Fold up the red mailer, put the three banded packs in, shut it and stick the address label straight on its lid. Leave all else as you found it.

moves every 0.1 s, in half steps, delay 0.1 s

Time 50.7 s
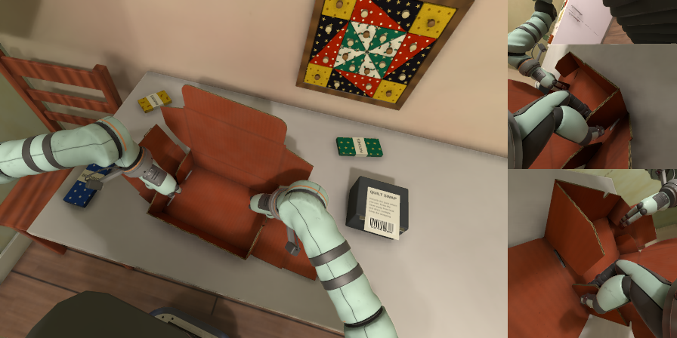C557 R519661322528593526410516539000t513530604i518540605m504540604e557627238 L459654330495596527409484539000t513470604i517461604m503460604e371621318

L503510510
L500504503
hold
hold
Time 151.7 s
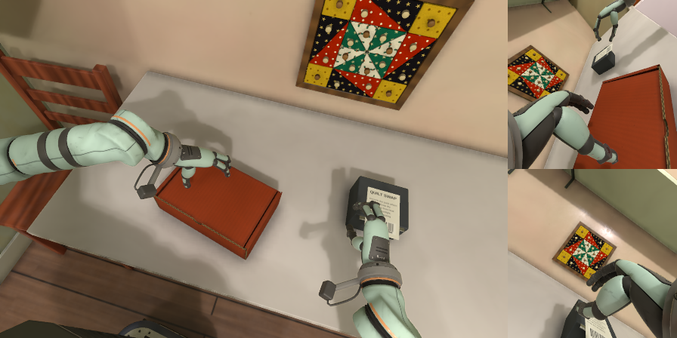C557 R560630303501570572529431567031t513517605i518561605m503561605e549615183 L483636330511599503405512470075t512505604i518417605m503417605e384611314

R555502446523512472500 L487496538505536494500
R551514455521510476500 L487496538506536492500
R542530467517508480500 L487498538506534492500
R527554490510506487500 L488496533505530494500
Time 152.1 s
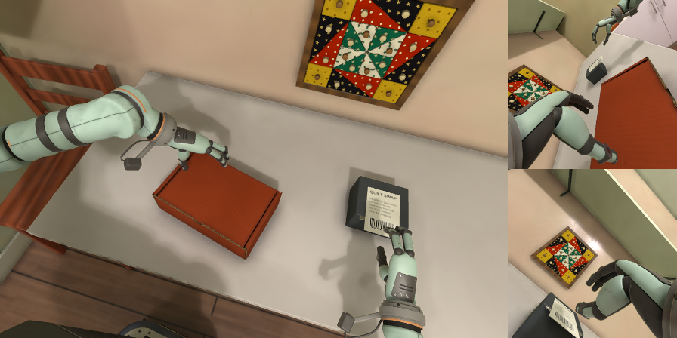C557 R573631292519555581518417552031t513517605i518561605m503561605e539627175 L481636338518598503402518497075t512505604i518417605m503417605e382609316

R514574511504504495500 L491496526504526495500
R508564523 L494496515502516497500
R504542525
R501520516
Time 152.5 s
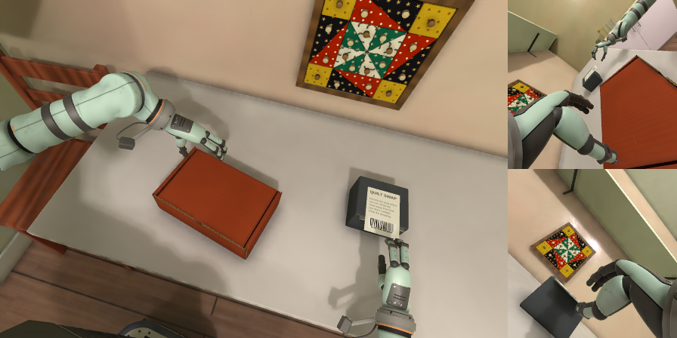C557 R578644293524550583514413548031t513517605i518561605m503561605e532636181 L480635344522598501404521516075t512505604i518417605m503417605e385608316

hold
R497496498
hold
hold
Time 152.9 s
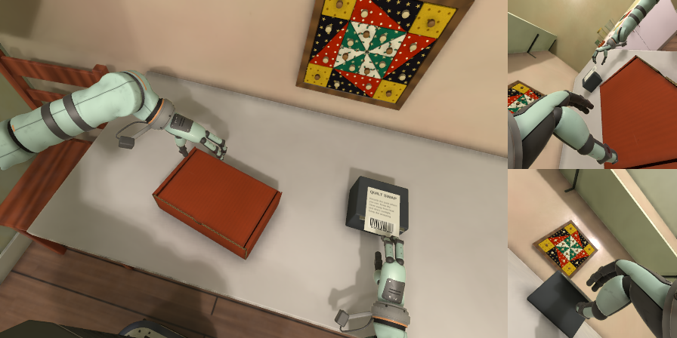C557 R578647295525550583515413548031t513517605i518561605m503561605e531637184 L480635344522598502404521516075t512505604i518417605m503417605e385608316

L498498499
L498498499
R500494500 L497498500502500501500
hold
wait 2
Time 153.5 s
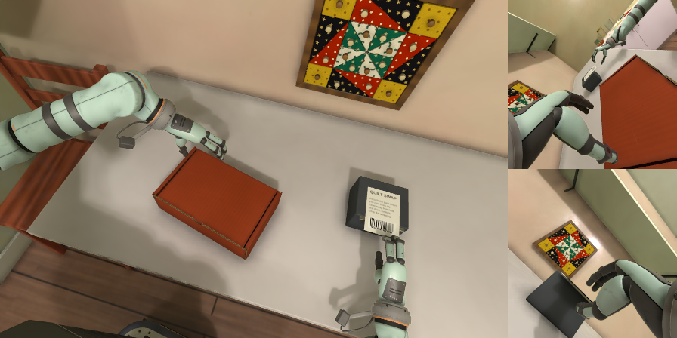C557 R578647296525550583515414548031t513517605i518561605m503561605e531637184 L480636345521598502404521516075t512505604i518417605m503417605e385608316

R500496510t500505500i499496500m500495500 Lt500494500i500506500m500505500
R504496521
R507496530t500505500i500496500m500495500 Lt500494500i500506500m500505500
R508496533t500505500i500496500m500495500 Lt500494500i500506500m500505500
